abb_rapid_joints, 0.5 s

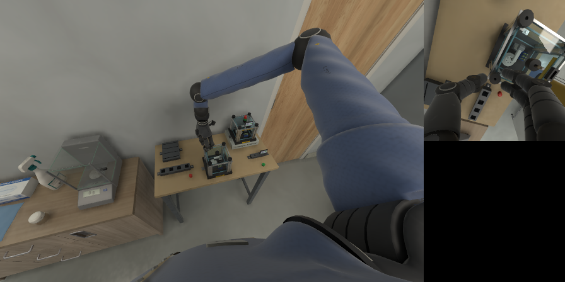R joints 98 29 -118 105 -67 3 -37, 707 -125 168, -6 -2 -100, -93 -37 6, 28, tips 0 -26 177, 15 24 178, -15 25 178. Torso joints 897. Base. Head -14 48. Camera 135 -25 861, 64 -16 -75, -25 -97 0
MoveAbsJ [98.4,28.6,-118.1,105.2,-66.9,3.4,-36.7], vmax, fine, tool0;
g_MoveTo 28.4;
Set_thumb [0.0,-26.4,176.8];
Set_index [15.2,24.3,178.1];
Set_middle [-15.2,24.7,178.4];
Set_torso [897.2];
Set_base [0.0,0.0,0.0];
Set_head [-14.3,48.0];

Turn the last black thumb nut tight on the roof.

MoveAbsJ [103.2,25.1,-125.1,107.5,-62.4,2.4,-91.3], vmax, fine, tool0;
g_MoveTo 28.5;
Set_thumb [0.0,-26.7,176.6];
Set_index [15.2,24.5,178.1];
Set_middle [-15.2,24.7,178.3];
Set_torso [894.5];
